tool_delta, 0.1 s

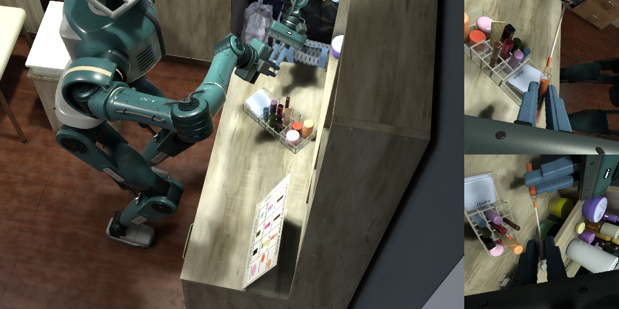R 129 1491 1177, 60 75 28, 49 -62 61, 12. L 135 1569 1259, -41 65 -64, -91 -32 26, 12. Base. Camera 1722, 1 86 52, 100 -1 0

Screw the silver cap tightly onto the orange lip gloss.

R503500504500500500488 L505500500500500500488 B500500500
